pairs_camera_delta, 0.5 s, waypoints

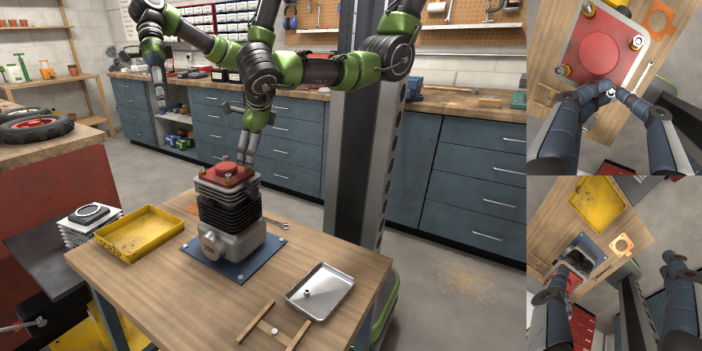R -275 -208 826, 4 90 44, -28 -41 87, 126, tips 0 -75 146, 12 74 147, -12 74 147. L -36 -41 748, -20 86 48, 25 -43 87, 3, tips 0 9 145, 12 -11 146, -12 -11 147. Base. Camera 549, -4 -90 -44

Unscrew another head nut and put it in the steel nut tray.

R: position x=+0 y=+0 z=+0 rotation rx=-0.1 ry=+0.0 rz=+0.0 index index_x=+0 index_y=+0 index_z=+0 middle middle_x=+0 middle_y=+0 middle_z=+0 | L: position x=-4 y=-2 z=+1 rotation rx=-0.9 ry=-34.2 rz=-22.1 grip=-3 thumb thumb_x=+0 thumb_y=-5 thumb_z=-2 index index_x=+0 index_y=+5 index_z=-2 middle middle_x=+0 middle_y=+8 middle_z=-3 | base forward=+0 left=+0 turn_left=+0.0
